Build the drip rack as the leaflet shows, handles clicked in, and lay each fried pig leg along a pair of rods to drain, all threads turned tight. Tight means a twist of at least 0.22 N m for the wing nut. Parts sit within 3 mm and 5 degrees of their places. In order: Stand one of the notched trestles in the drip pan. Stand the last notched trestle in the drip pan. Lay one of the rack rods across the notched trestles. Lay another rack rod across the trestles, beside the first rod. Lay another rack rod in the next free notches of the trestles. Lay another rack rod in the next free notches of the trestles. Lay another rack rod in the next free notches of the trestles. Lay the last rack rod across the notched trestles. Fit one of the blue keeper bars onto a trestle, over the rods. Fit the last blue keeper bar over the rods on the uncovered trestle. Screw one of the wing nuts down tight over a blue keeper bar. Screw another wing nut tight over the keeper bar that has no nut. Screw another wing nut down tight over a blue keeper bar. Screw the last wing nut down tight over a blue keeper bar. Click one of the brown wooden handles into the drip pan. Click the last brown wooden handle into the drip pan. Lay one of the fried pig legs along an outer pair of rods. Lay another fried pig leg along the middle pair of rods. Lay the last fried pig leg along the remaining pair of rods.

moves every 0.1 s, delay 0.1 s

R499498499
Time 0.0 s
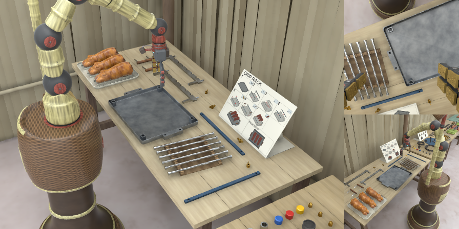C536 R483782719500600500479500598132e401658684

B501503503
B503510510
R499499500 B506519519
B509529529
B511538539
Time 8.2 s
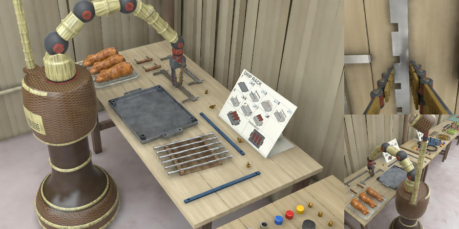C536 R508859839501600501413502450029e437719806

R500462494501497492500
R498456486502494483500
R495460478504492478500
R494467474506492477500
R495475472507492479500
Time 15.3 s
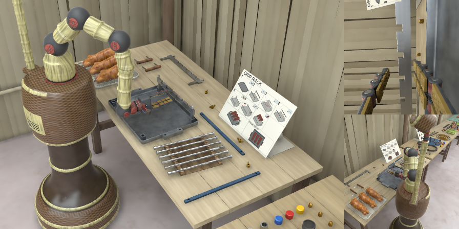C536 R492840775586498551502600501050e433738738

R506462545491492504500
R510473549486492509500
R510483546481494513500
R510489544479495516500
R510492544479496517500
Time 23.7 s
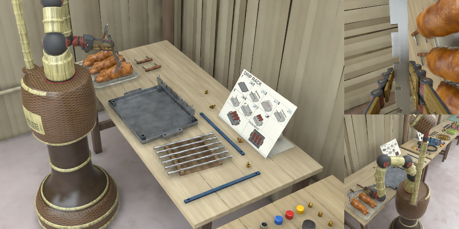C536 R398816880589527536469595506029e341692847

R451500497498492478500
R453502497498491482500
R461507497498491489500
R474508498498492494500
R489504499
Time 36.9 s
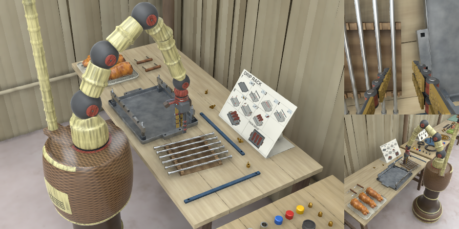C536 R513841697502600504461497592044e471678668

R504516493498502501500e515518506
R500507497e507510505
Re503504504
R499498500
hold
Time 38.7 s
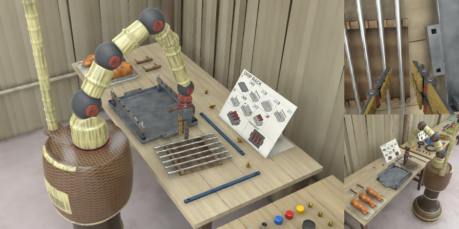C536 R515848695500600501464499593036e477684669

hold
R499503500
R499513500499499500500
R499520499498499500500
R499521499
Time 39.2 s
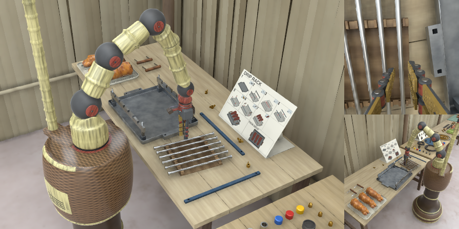C536 R515850695500600501463499593027e479686671

R500515500
R499506499
R499500499
hold
hold
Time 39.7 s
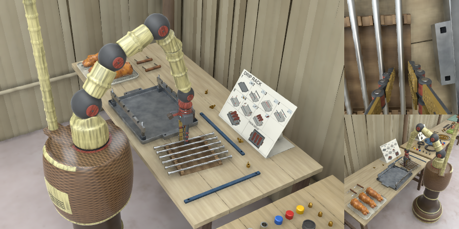C536 R515857695500600499463501593027e482692673

R499498500
R499498500500500500473
hold
hold
hold
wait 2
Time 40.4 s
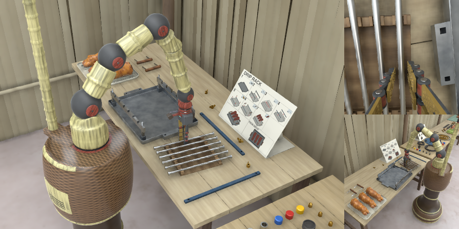C536 R515857695500600499463501593021e482692673

hold
hold
hold
hold
R499497499
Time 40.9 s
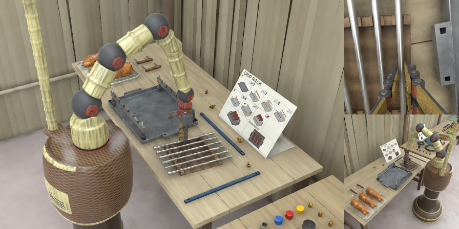C536 R515857695500600499463501593011e482692673

R499485500
R499469502
R493454511
R485447522500499500500
R477451534
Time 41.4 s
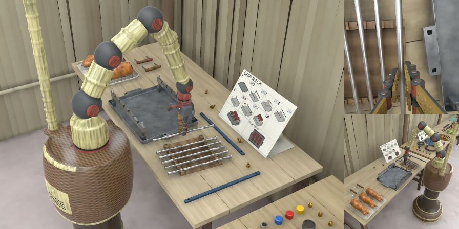C536 R513843698500600500463500593011e475683671

R472459543499498501500
R469468549499497501500
R468474553501497501500
R466479553501497501500
R465483554501497501500
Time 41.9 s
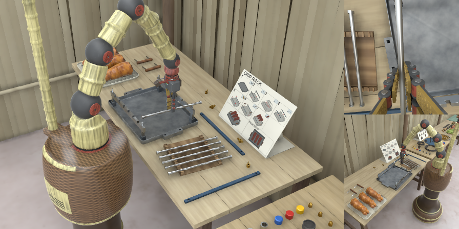C536 R497825723500600499459501591011e456672676

R464487555501497501500
R464490555501497501500
R464493555501497501500
R465496555501497501500
R465499555501497500500
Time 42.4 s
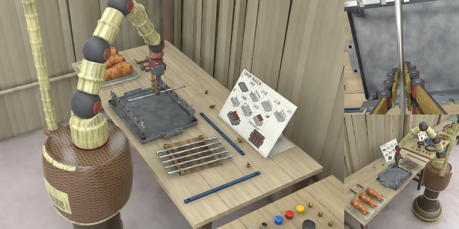C536 R477819753500600498454502589011e444673689

R465502555501497500500
R465507553501497501500
R466511551501498501500
R471516545
R476519536502499500500
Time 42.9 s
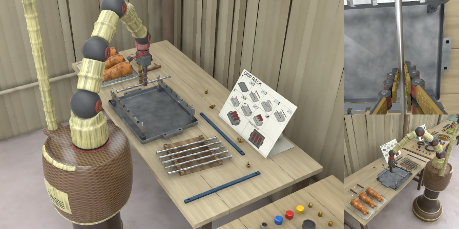C536 R458823782500600498450502586011e435684705

R484521523
R491520512
R496513504
R499505500
hold
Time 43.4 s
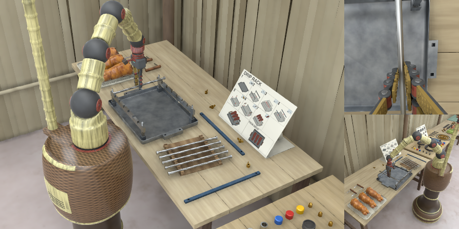C536 R451833791500600499449501586011e432694715

hold
hold
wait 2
R500497498
R500497497
hold
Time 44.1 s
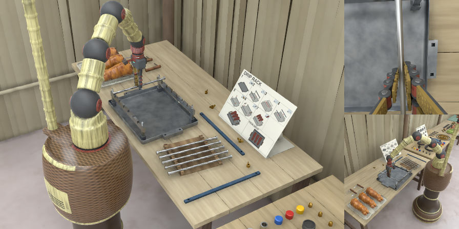C536 R451833791500600499449500586011e432694715

hold
hold
R500501499
R500505499
R500508499
R500508499
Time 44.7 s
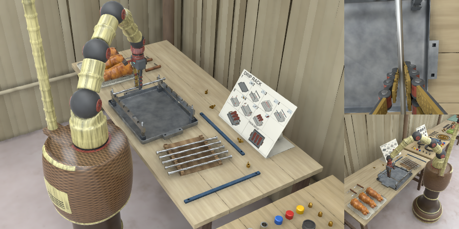C536 R452835791500600499449501586011e432695715

R500508498
R500506498
R500503498
hold
hold
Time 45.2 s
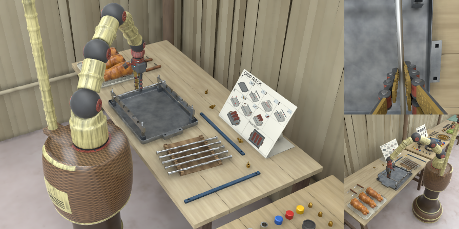C536 R452839791500600499449500586011e433698717

R500498498500500500516
hold
hold
hold
hold
hold
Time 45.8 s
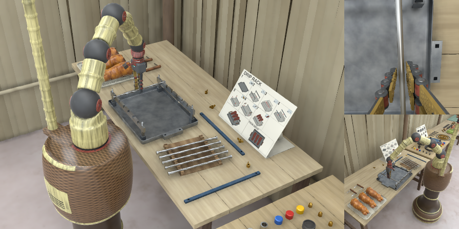C536 R452839791500600499449501586023e433698717

R501496498
R503486493
R508477486
R519477469
R528485452500501500500
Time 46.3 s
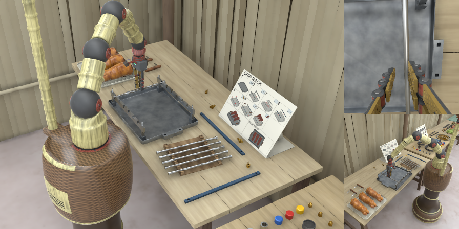C536 R454833787500600500449500586027e433694714

R532491445500502501500
R533495445500503500500
R533498445499503500500
R533498445499503500500
R533499445
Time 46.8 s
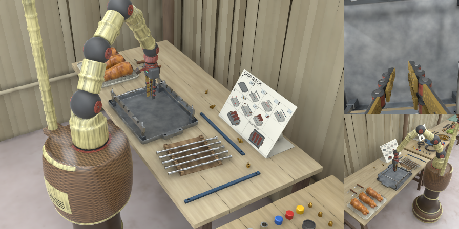C536 R473831758499600500453499588027e443682698

R533500444499502499500
R533502443499503499500
R533502445499503499500
R533504445499503500500
R533505445499502500500
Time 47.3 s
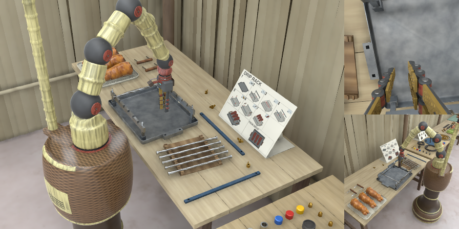C536 R491832728499600500457500590027e454677684

R533507445499502499500
R532508445499503499500
R532511446
R531513450499502499500
R526516457499502499500
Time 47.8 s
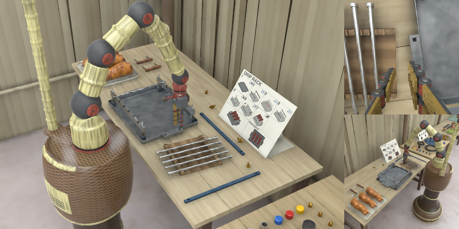C536 R509837699499600500461500592027e467677670

R521517465
R514517477
R507517487
R502510494
hold
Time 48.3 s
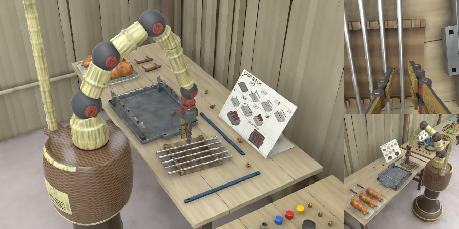C536 R518847685499600500462500593027e478684663

hold
hold
hold
hold
R499499501
hold
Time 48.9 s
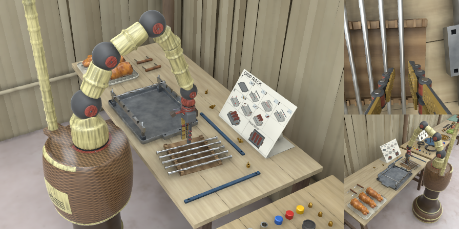C536 R518847685500600499462501593027e478684663

hold
hold
R500510500
R500521500
R499523500
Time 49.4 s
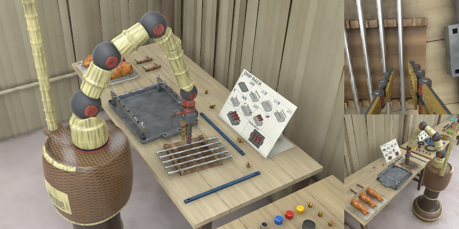C536 R518851686500600499462501593027e479686664

R500518500
R499509499
hold
hold
hold
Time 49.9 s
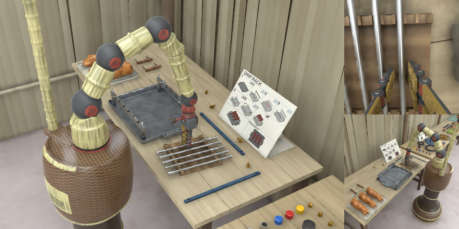C536 R519857686500600499462501593027e483692666

R499499500500501500473
hold
R499499500500500500500
hold
hold
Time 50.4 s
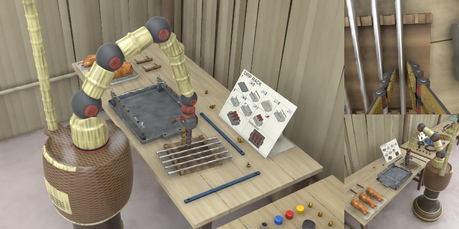C536 R519858686500600499463501593020e483692666

hold
hold
hold
hold
hold
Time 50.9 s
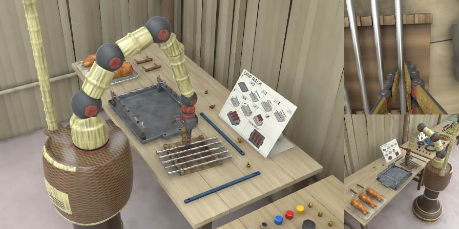C536 R519858686500600499463501593011e483692666

R499495500
R499482500
R498466502
R492453512
R485448523500499500500
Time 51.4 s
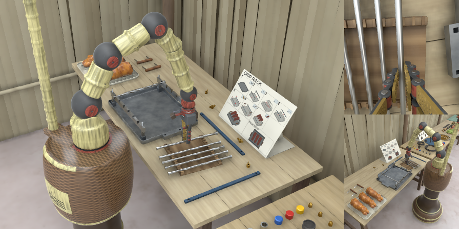C536 R518848687500600500463500593011e479687665

R478452535500498500500
R473461543500497501500
R471469549500497501500
R469474551500497501500
R467479552500497501500
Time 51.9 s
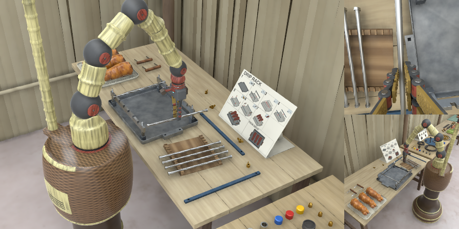C536 R505827708501600499459501591011e461672668

R466483553501497501500
R466487554501497501500
R465491554501497501500
R466494555501497500500
R466496555501497500500
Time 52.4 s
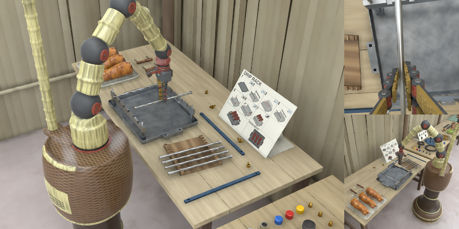C536 R486820737500600498454502589011e448671680

R466499555501497501500
R466504554501497501500
R467508552501497501500
R469512549
R474517541
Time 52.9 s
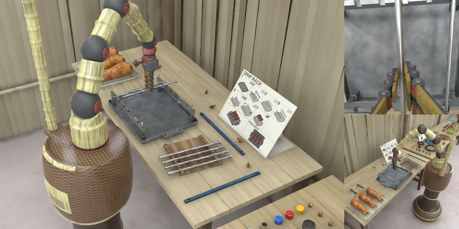C536 R467822766500600498450502586011e439679696

R479520531501499500500
R486521519
R493519510
R498511503
R499502500
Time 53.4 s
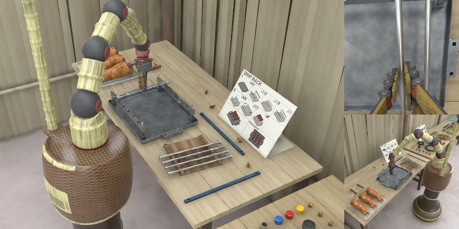C536 R459833779500600498449502586011e436689708

hold
hold
hold
hold
R501498498
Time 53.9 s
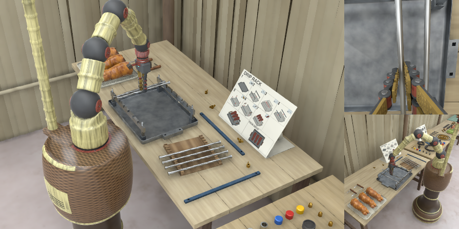C536 R459833779500600499449501586011e436690708

hold
hold
hold
R500501499
R500504499501500500500
R500507498
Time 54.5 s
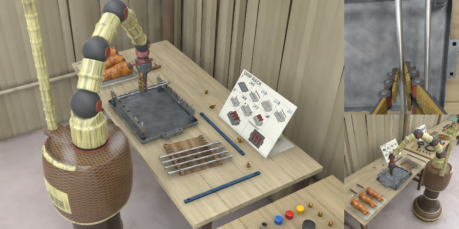C536 R459834779500600499449501586011e436690709

R500508498
R500508499
R500507499
hold
R500500498
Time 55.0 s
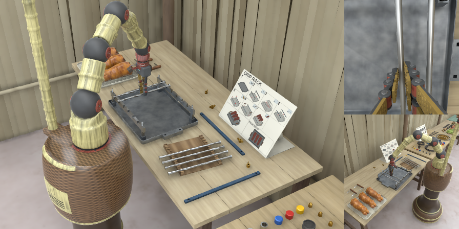C536 R459839779500600499449501586011e437693710

hold
hold
hold
R500498499500500500516
hold
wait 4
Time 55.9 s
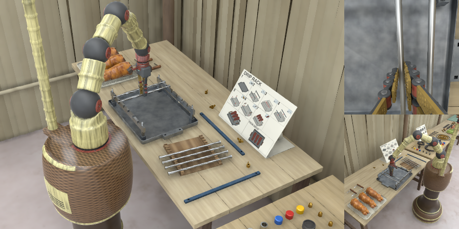C536 R459839779500600499449501586014e437694711

hold
hold
R500497497
R503487493
R507476487
